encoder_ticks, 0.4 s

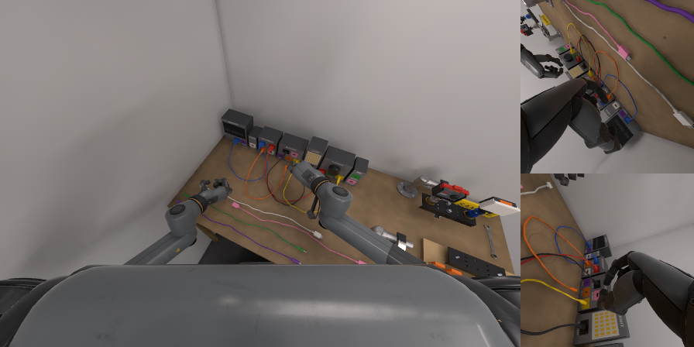R joints -9 48 -40 115 -38 -23 37, 490 -156 964, 64 -13 -76, 57 74 36, 0, tips 22 35 114, 25 58 111, 6 43 81, -13 35 67. L joints -19 45 -37 112 -45 -12 -21, 460 176 939, 93 19 -31, -10 95 30, 28, tips 17 -15 110, 27 -77 110, 6 -43 76, -13 -41 67. Torso joints 808. Base. Head 0 58. Camera 117 0 1548, 53 0 -85, 0 -100 0
1940,2591,1593,3355,1621,1792,2467,0,22,35,114,25,58,111,6,43,81,-13,35,67,1833,2564,1626,3325,1534,1915,1813,28,17,-15,110,27,-77,110,6,-43,76,-13,-41,67,808,0,0,2048,2047,2709

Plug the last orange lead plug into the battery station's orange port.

1940,2592,1593,3357,1622,1791,2467,0,22,35,116,25,56,111,6,43,82,-13,34,67,2225,2631,1317,3366,2030,1631,1832,8,17,-30,108,26,-64,109,6,-44,75,-13,-41,67,807,0,0,2048,2047,2709
